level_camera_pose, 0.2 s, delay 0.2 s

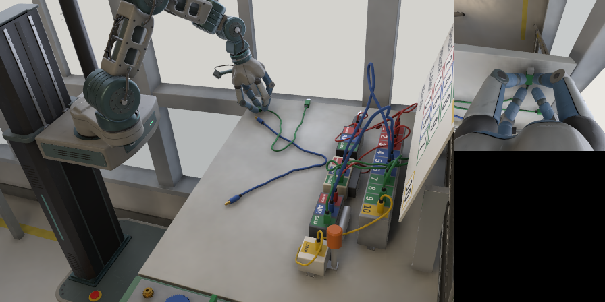R 15 752 1255, 26 96 -7, 84 -19 51, 22, tips 0 -21 158, 21 0 158, 0 20 157, -20 0 157. Base. Camera 1634, -7 59 81, 99 12 0
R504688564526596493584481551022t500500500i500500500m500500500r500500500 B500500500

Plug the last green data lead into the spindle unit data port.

R502688564525597494584482552007t500505498i495500498
